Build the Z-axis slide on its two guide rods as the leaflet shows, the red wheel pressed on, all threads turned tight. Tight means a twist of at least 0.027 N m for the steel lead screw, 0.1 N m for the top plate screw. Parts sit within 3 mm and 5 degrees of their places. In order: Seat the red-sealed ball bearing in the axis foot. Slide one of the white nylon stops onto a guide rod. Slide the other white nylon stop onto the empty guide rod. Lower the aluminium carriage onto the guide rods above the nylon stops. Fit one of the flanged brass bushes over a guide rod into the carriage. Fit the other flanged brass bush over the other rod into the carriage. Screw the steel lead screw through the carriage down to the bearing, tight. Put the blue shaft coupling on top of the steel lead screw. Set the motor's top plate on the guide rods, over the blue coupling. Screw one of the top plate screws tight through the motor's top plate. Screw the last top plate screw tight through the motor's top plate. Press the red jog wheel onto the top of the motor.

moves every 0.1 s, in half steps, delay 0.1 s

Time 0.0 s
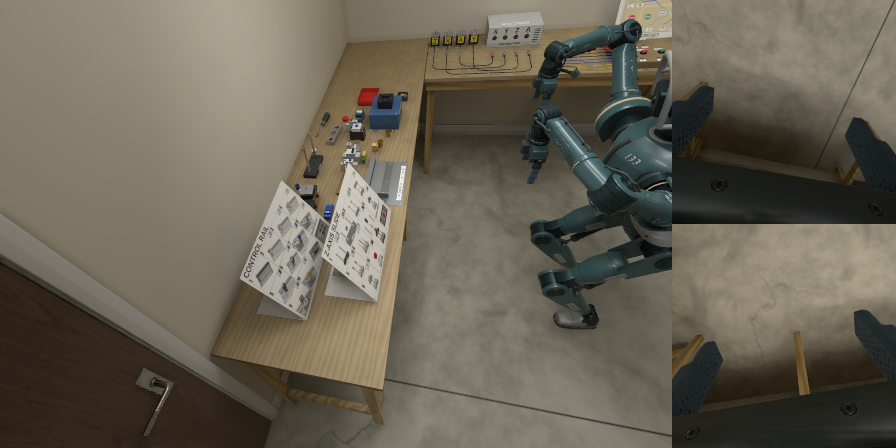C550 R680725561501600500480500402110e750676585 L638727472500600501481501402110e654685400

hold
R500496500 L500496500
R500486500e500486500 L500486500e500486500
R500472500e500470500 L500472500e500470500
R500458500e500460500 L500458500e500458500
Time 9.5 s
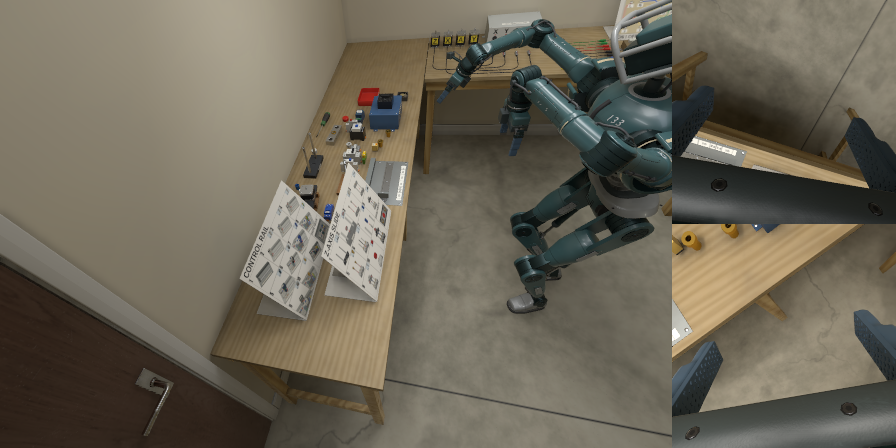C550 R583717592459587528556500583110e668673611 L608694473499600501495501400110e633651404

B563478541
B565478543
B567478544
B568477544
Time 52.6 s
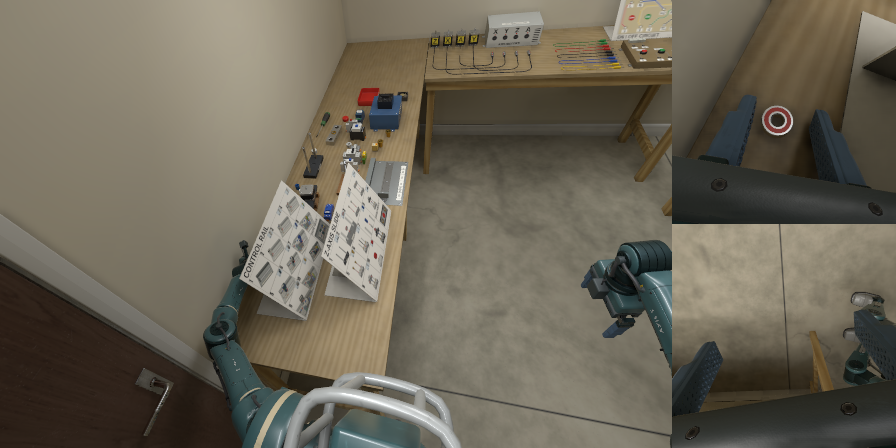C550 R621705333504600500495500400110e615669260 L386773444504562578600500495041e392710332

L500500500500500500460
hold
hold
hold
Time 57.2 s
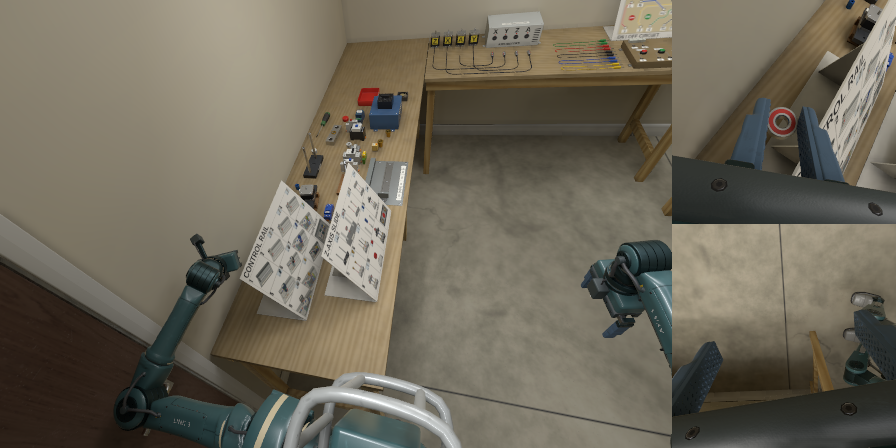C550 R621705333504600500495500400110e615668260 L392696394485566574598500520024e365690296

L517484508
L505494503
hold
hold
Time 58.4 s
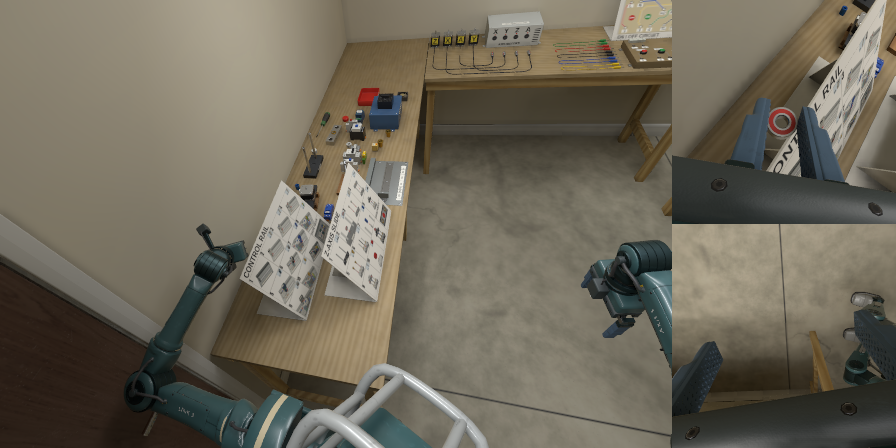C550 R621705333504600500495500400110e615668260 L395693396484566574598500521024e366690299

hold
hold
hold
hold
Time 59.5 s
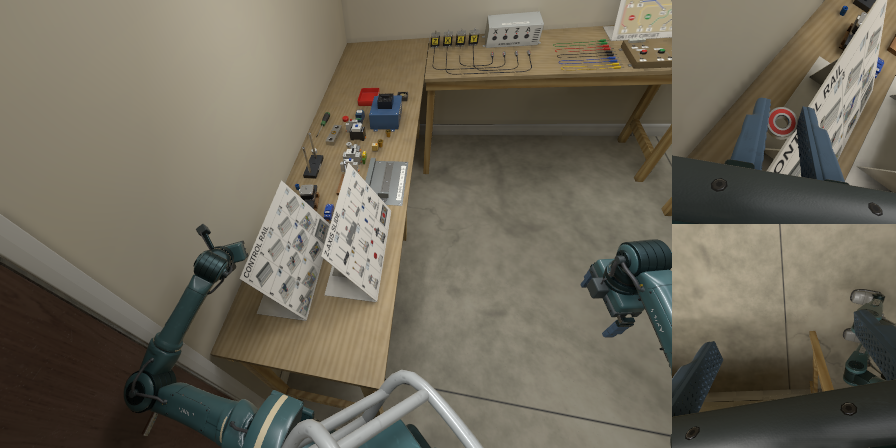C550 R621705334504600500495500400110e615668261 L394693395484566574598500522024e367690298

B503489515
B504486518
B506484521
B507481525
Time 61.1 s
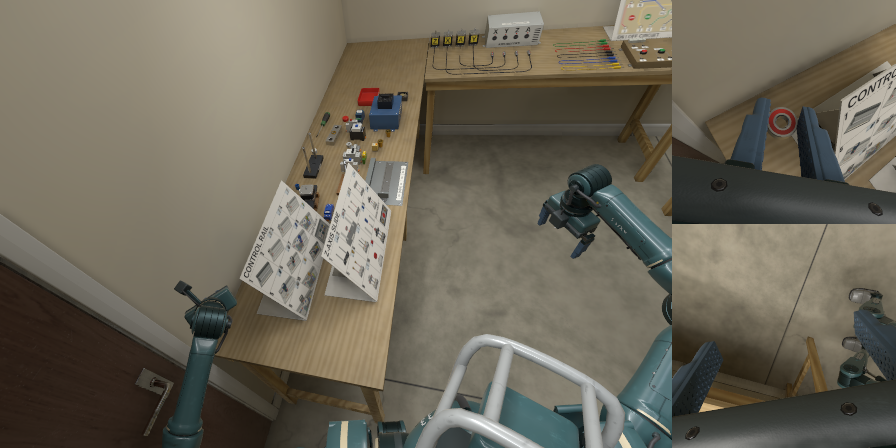C550 R619705388503600502537500407110e644668319 L387693350455566560580500560024e402690250

B515461552
B515461552
B515461552
B515461552
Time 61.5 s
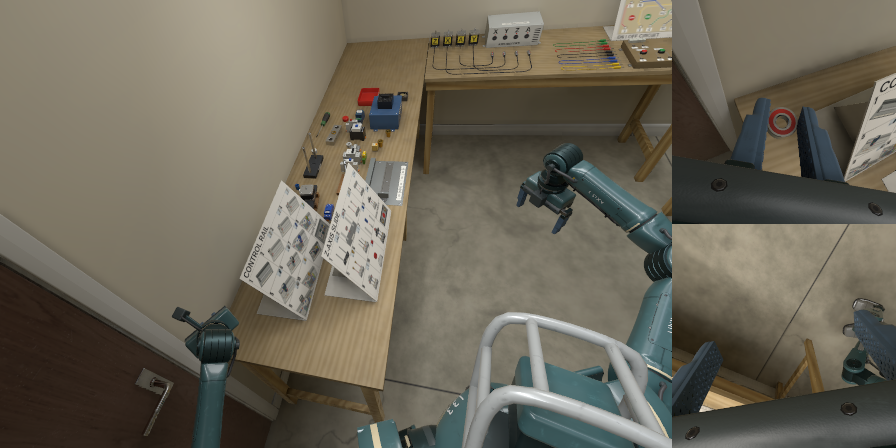C550 R612705408503600502551500414110e648668344 L390693333446566552569500572024e420690237

B515462550
B515463549
B514464548
B513465547
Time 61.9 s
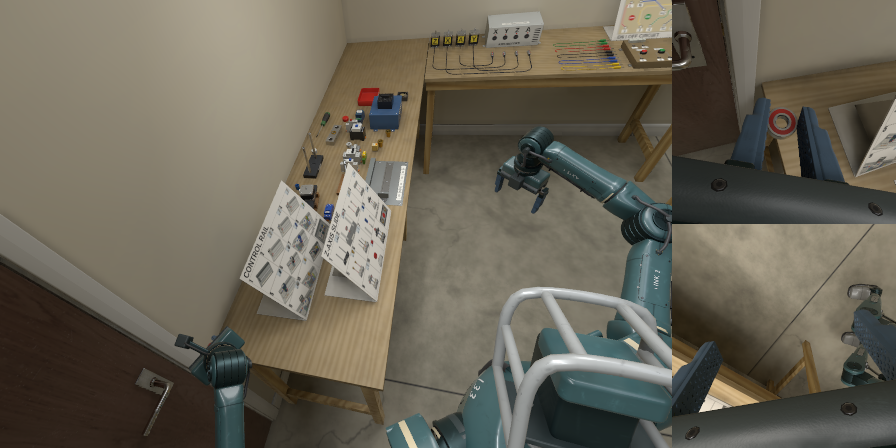C550 R603705425503600503564500423110e648668367 L394693318439566544558500582024e439690228

B513466545
B512468543
B512470541
B511472538
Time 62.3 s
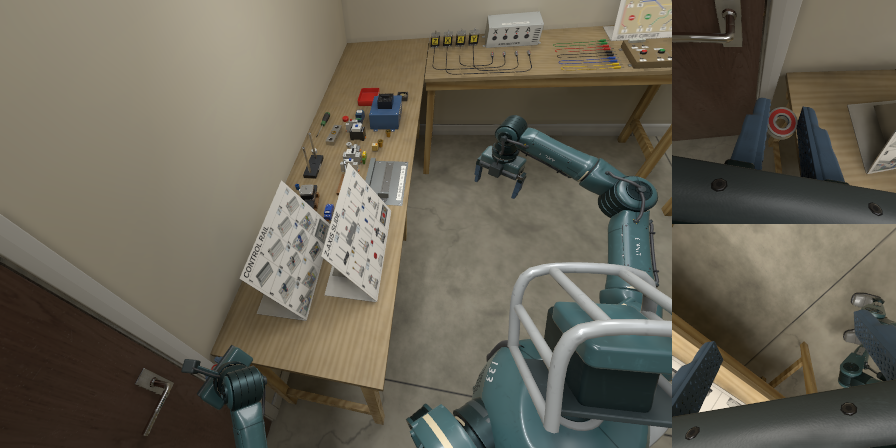C550 R593705439502600503573500432110e645668387 L400693305433566535546500589024e456690221

B510473535
B509476531
B508478528
B507481525
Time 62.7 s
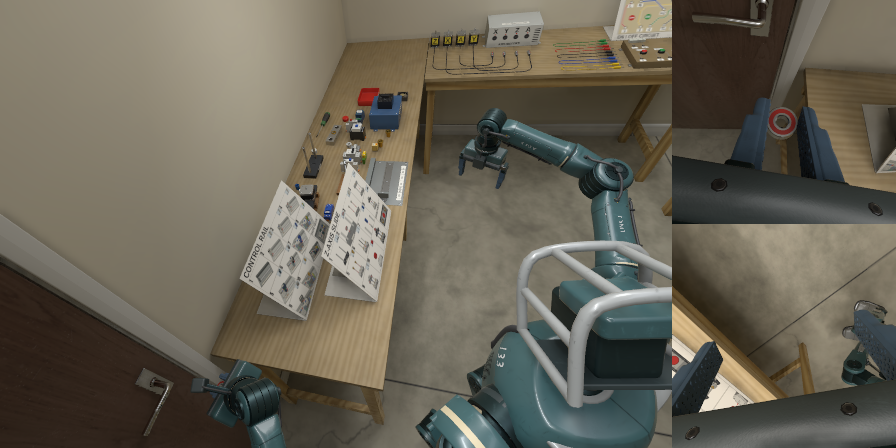C550 R585705448502600503579500439110e641668402 L406693297430566528537500593024e469690218

B506483522
B505486519
B503489515
B502492511
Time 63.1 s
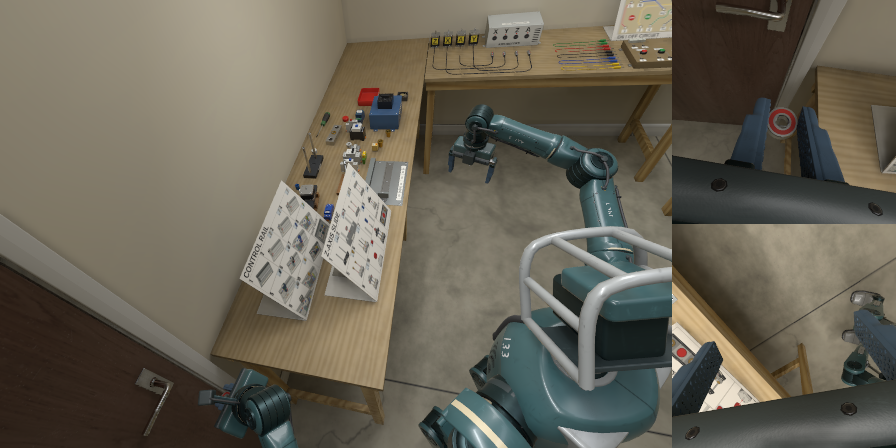C550 R579705453502600503583500444110e638668410 L409693292429566524532500595024e478690217

B502495506
hold
hold
hold
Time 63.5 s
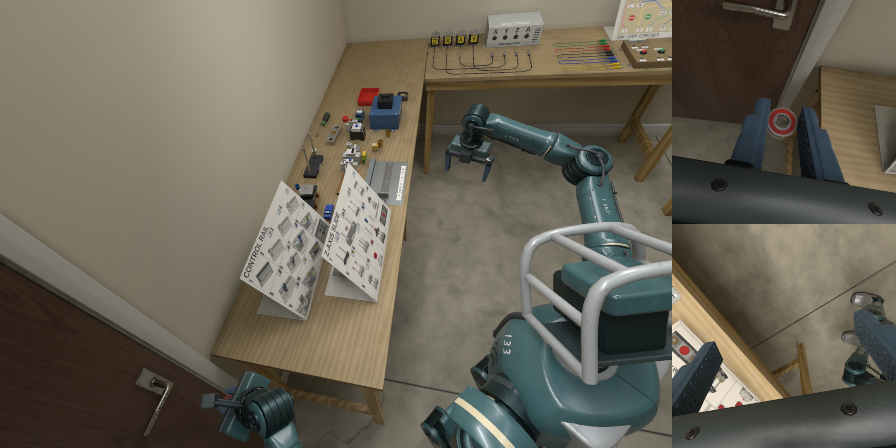C550 R578705454502600503584500445110e638668412 L410693291428566523531500595024e479690217

hold
hold
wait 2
B501498501
B503496502
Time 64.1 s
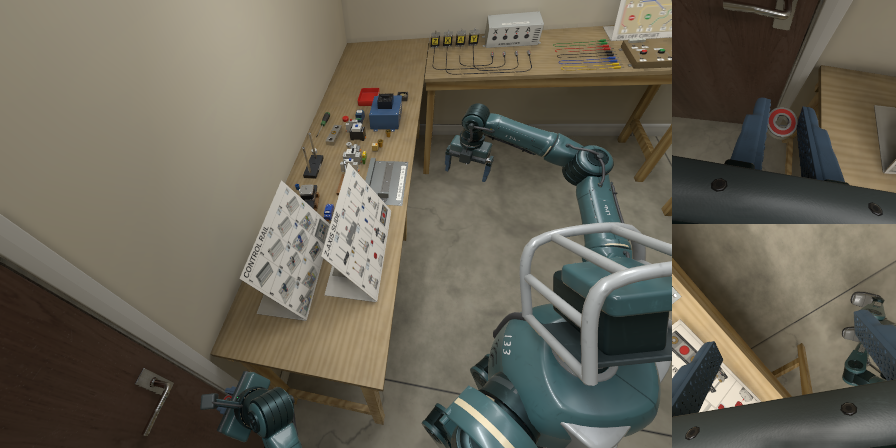C550 R578705454502600503584500445110e638668412 L410693291428566523531500595024e479690217

B504494503
B505492503
B505490504
B506489505
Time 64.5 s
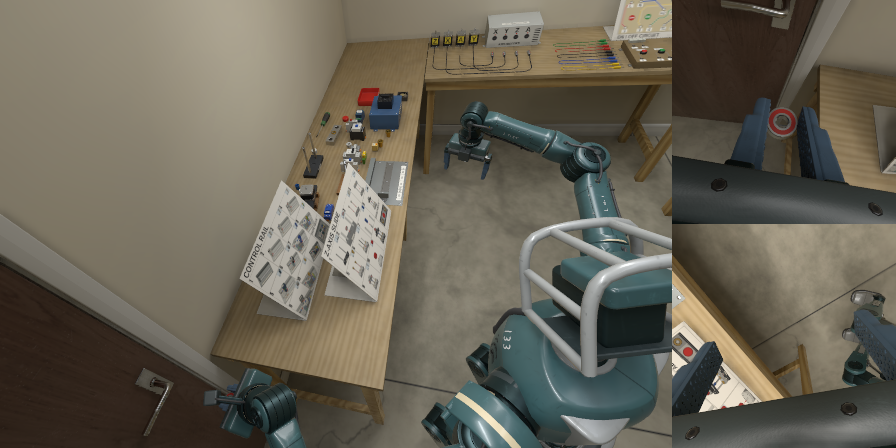C550 R578705458502600503584500446110e638668416 L411693293428566523530500595024e481690220

B507488506
B509486507
B510484508
B511482508
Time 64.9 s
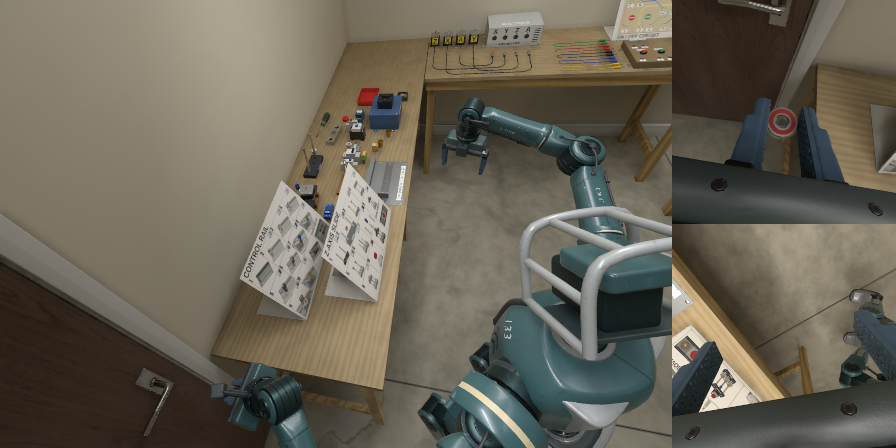C550 R577705464502600503585500448110e638668424 L414693295428566521528500596024e485690224

B511481508
B512480509
B513478510
B514476511
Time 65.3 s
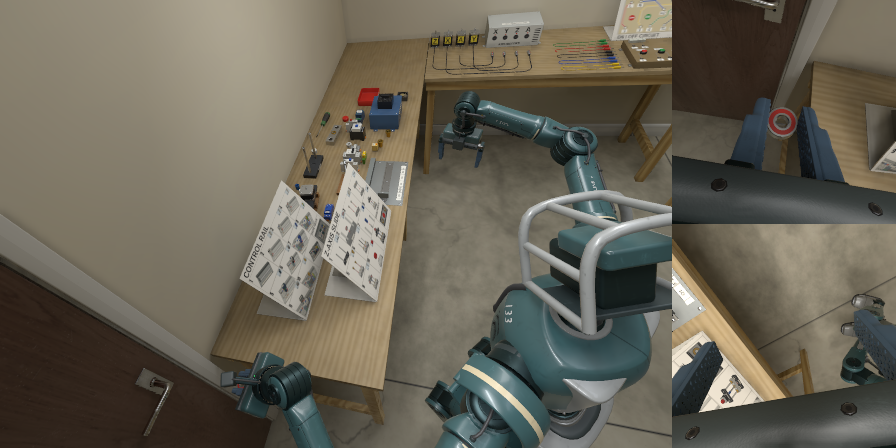C550 R576705473502600504587500450110e638668435 L417693300427566519525500597024e491690231

B515475512
B516474512
B517473513
B518471514
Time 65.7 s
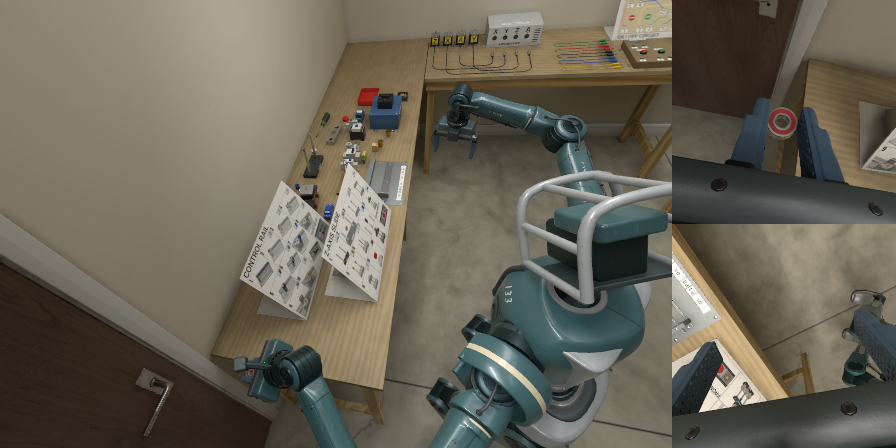C550 R574705485501600504588500453110e637668449 L422693306427566517522500598024e498690240

B518470514
B519469514
B520468515
B520467515
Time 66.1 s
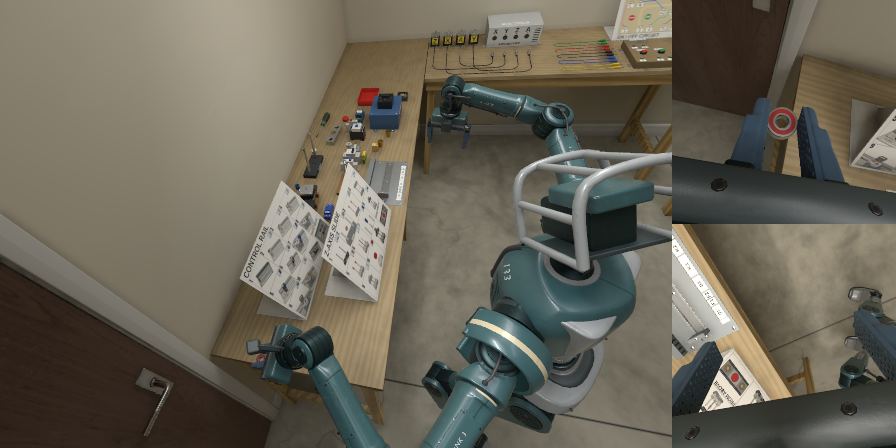C550 R570705499501600504590500457110e636668466 L427693314426566513517500598024e505690250

B521466516
B522464516
B522464517
B522463517
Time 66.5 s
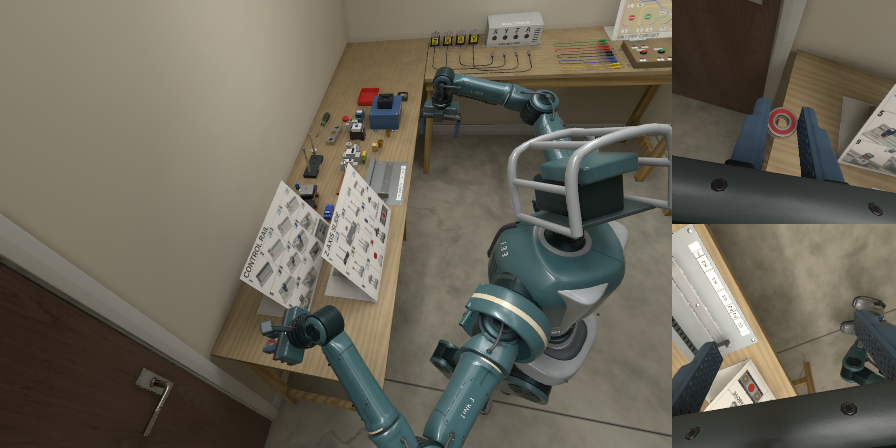C550 R566705515501600504592500462110e633668485 L432693323425566510513500599024e514690263

B523463517
B523462518
B524461518
B524461518
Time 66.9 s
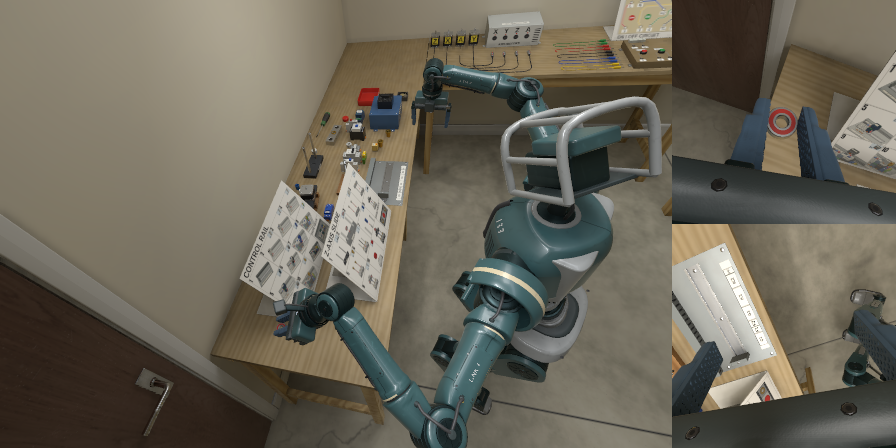C550 R561705531501600504594500467110e630668505 L437693332425566506507500600024e522690277

B525460518
B525460519
B525460519
B524460519
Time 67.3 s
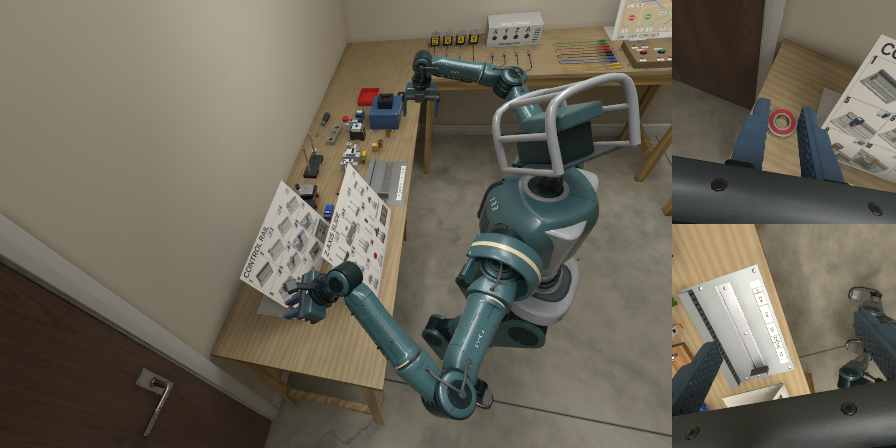C550 R554705549501600504596500472110e624668526 L442693343425566501502500600024e530690293

B525459519
B525459519
B525459519
B525459519
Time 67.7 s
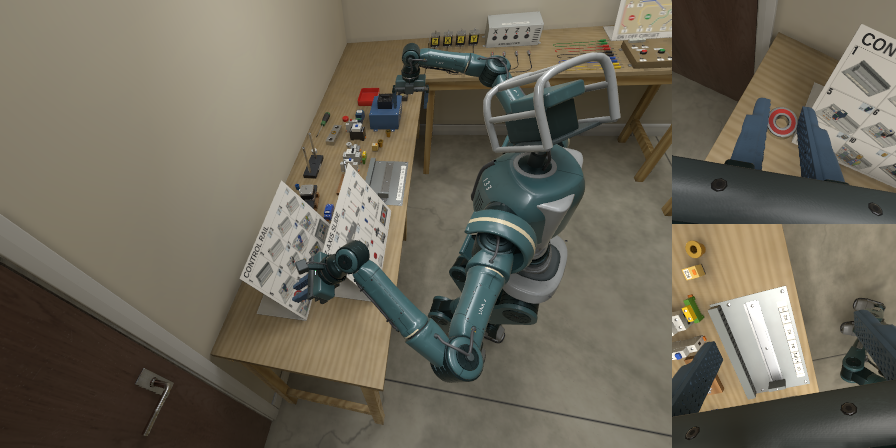C550 R547705566501600504597500478110e618668547 L446693354425566497496500600024e537690309

B525460518
B524460518
B524460519
B524461519
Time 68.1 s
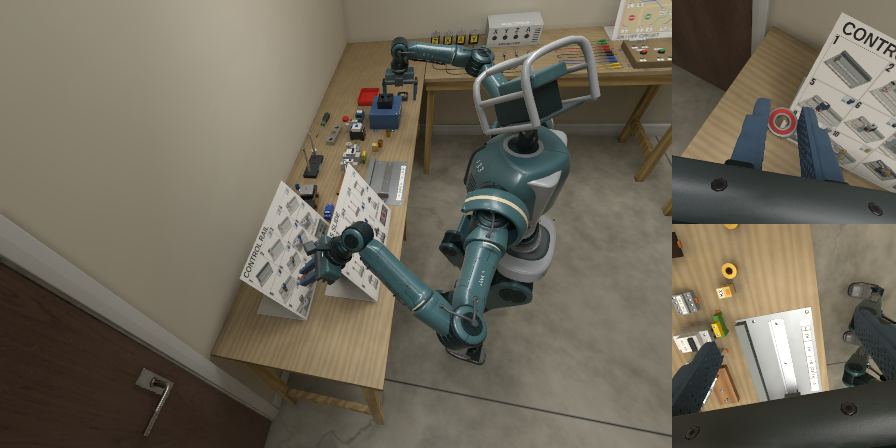C550 R538705582500600504599500483110e610668568 L450693365425566493490500600024e543690325

B524461518
B524461518
B524462517
B523463517
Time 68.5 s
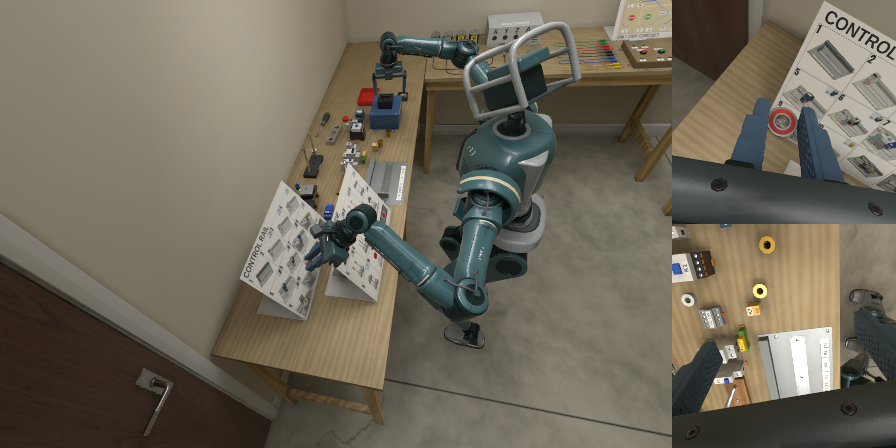C550 R529705598500600504599500489110e602668587 L453693376425566489485500599024e548690341

B522464517
B522464517
B521465516
B521466516
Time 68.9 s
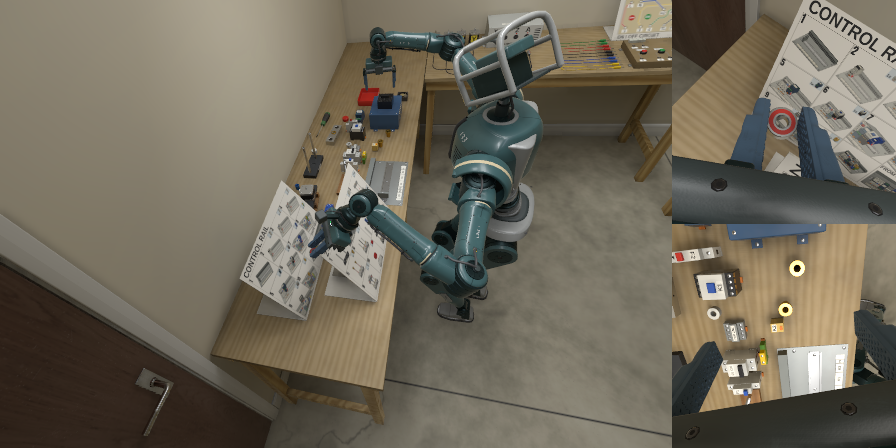C550 R520705612500600504600500494110e593668604 L455693386426566485480500598024e552690356

B520467516
B520468515
B519469514
B518470513
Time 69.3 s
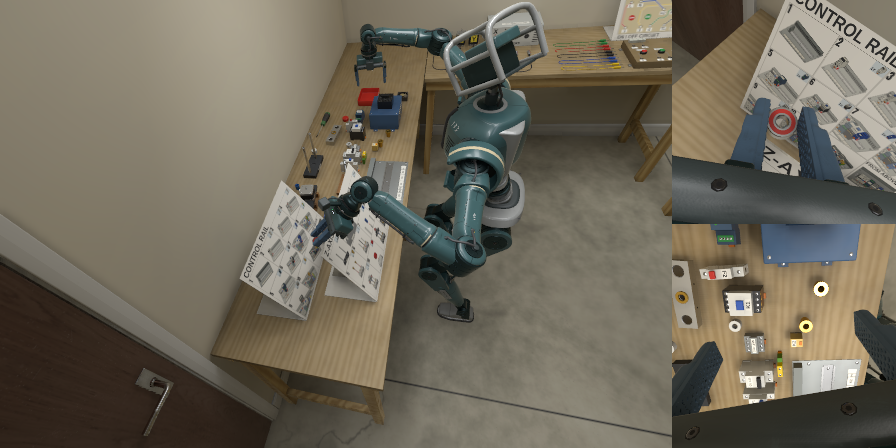C550 R511705623500600504600500498110e584668620 L457693395427566482475500597024e554690370

B517471513
B516473513
B516474512
B515475511
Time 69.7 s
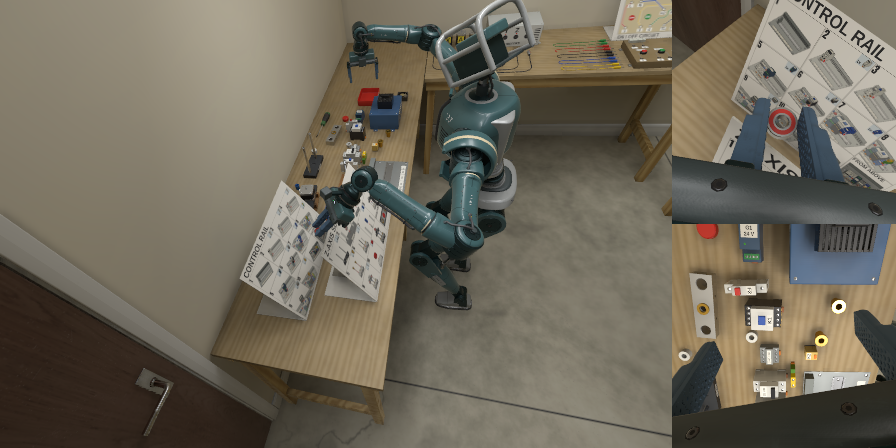C550 R503705633500600504600500502110e577668632 L458693403428566479472500596024e556690382

B514477511
B513479510
B512480509
B511481509
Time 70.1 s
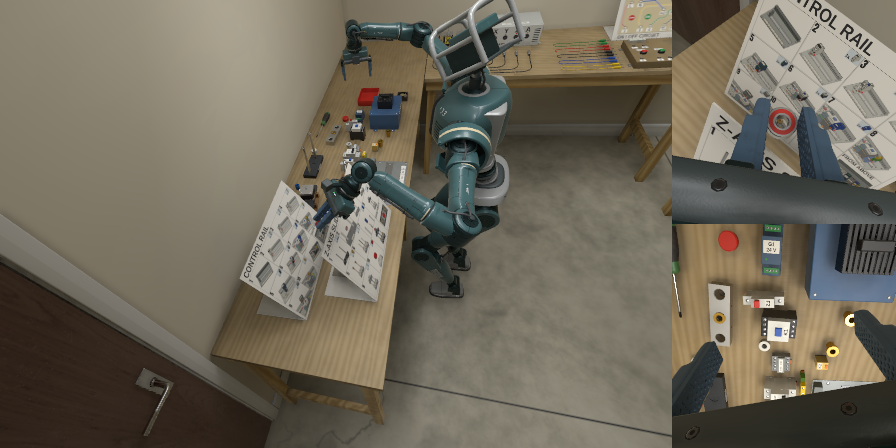C550 R497705641499600504600500505110e570668642 L458693410428566477469500595024e557690391

B510483508
B510484507
B509486506
B507488506
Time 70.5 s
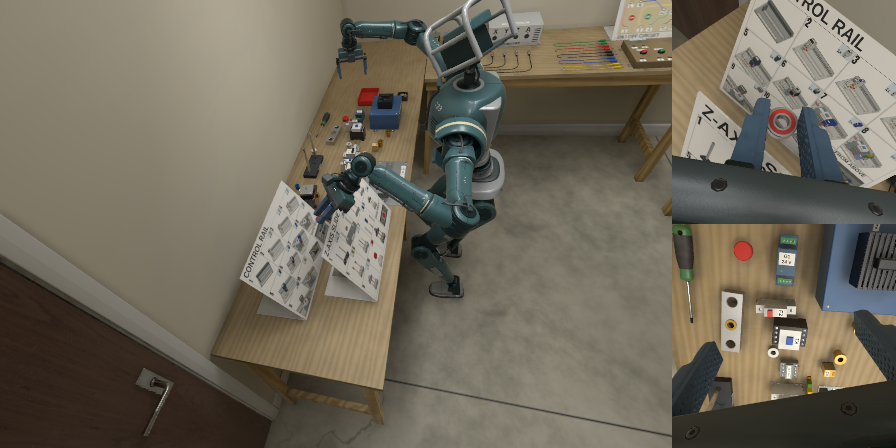C550 R492705647499600504600500507110e565668650 L458693414429566475467500594024e558690398

B506490505
B505491504
B504493503
B503494503
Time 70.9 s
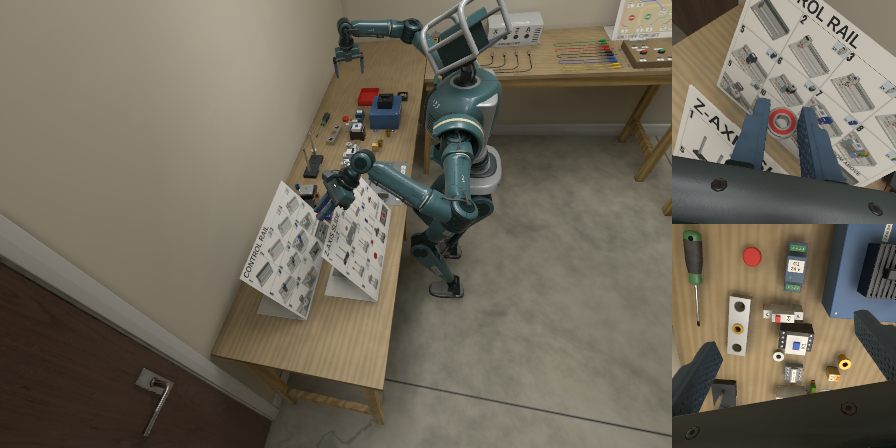C550 R489705649499600504600500509110e562668653 L458693417429566474465500594024e558690402

B502496502
hold
hold
hold
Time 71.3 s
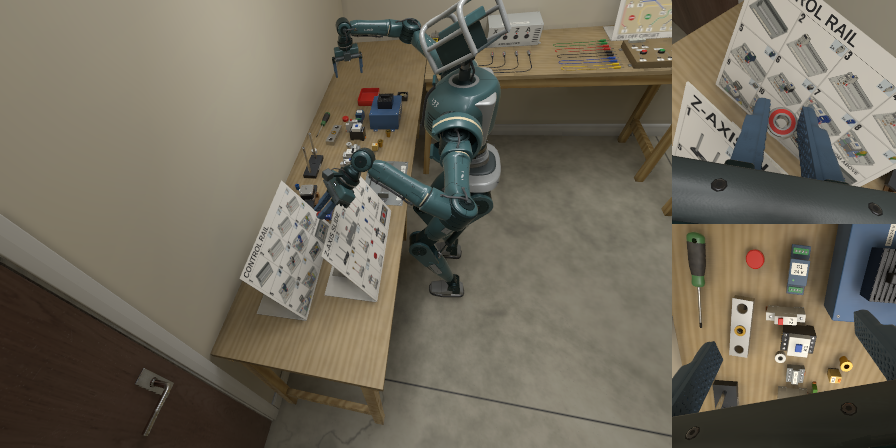C550 R488705650499600504600500509110e562668654 L459693418429566474465500594024e559690403

L499500502
L495502509
L487506518500502500500
L479510530500504500500
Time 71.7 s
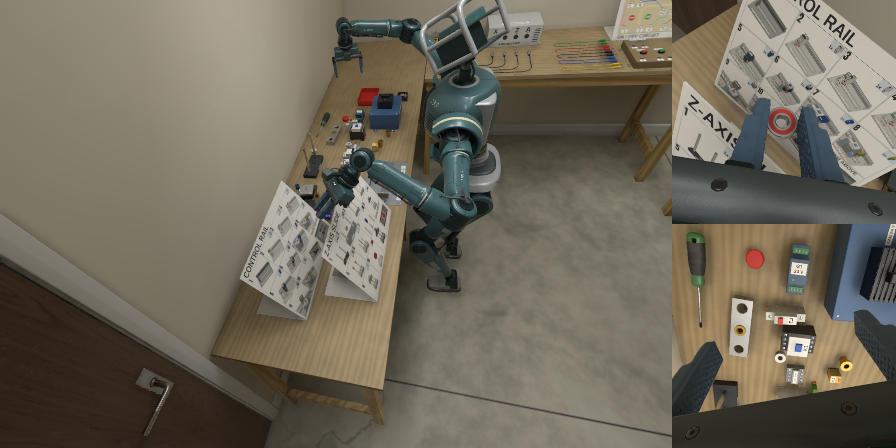C550 R488705650499600504600500509110e562668654 L457694419429566474466500594024e557690403

L470512543500506500500
L461516559500508500500
L456518571499508502500
L453520584499508502500
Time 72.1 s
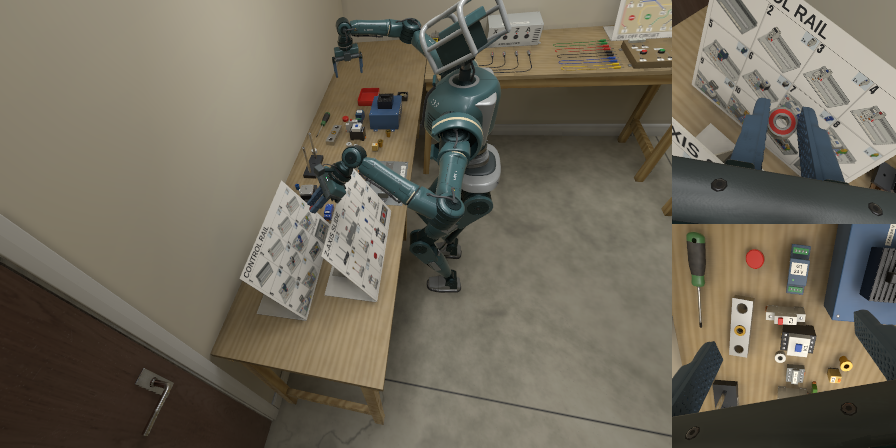C550 R488705650499600504600500509110e562668654 L449697431428565478470500596024e547690406

Re500500500 L452522597500510500500e432494529
L453522608502512501500e431486536
L455520621500512503500e424488545
L459522632499512502500e423484552
